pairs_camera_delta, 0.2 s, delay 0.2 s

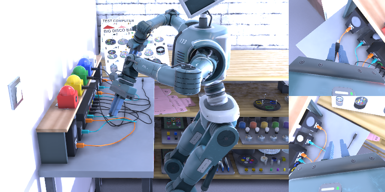R -69 -225 2072, -32 64 69, 76 -25 59, 21. L -121 63 1440, -40 92 6, -58 -31 75, 12. Base. Camera 780, -1 -92 -39

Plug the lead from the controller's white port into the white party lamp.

R: position x=+35 y=+7 z=+45 rotation rx=+0.2 ry=+16.7 rz=+6.6 | L: position x=-33 y=-39 z=+32 rotation rx=+0.6 ry=+16.3 rz=+7.2 grip=-12 | base forward=+0 left=+0 turn_left=+0.0
